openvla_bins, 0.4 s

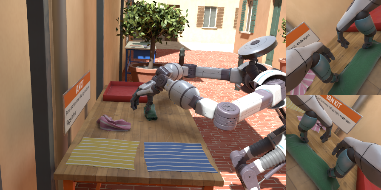R -1 55 1981, -20 96 19, -91 -11 -41, 60, tips 22 18 153, 30 98 154, 6 98 155. L -12 90 1853, -21 93 31, 90 30 -30, 60, tips 21 -18 153, 30 -98 155, 5 -99 155. Base. Camera 1459, 4 -97 -26

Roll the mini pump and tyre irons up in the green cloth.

127 129 128 128 128 128 127 127 127 128 128 128 128 128 128 128 126 128 128 128 128 128 130 128 128 128 128 128 128 128 128 128 128 128 128
